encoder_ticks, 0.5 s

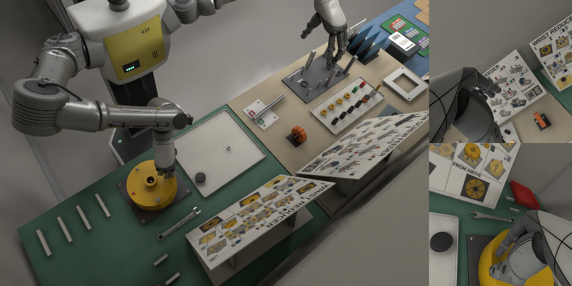R joints 115 48 -111 116 -105 76 -53, 541 -138 85, -1 0 -100, 82 -58 -1, 7, tips 16 34 135, 17 66 135, 6 47 80, -11 44 71. L joints 80 83 -34 110 88 -97 46, 591 382 405, 0 0 -100, -100 0 0, 104, tips 9 10 133, 25 -112 135, 7 -113 135, -11 -113 131. Torso joints 646. Base. Camera 915 -279 1025, -35 31 -88, 60 80 4
3356,2590,780,3368,859,2914,1448,7,16,34,135,17,66,135,6,47,80,-11,44,71,2954,2995,1663,3297,3045,939,2566,104,9,10,133,25,-112,135,7,-113,135,-11,-113,131,646,0,0,2048

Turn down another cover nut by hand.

3354,2625,773,3400,841,2913,1450,5,16,36,134,17,66,135,6,47,80,-11,44,71,2953,2996,1663,3297,3046,940,2565,104,9,10,133,25,-112,135,7,-113,135,-11,-113,131,646,0,0,2048
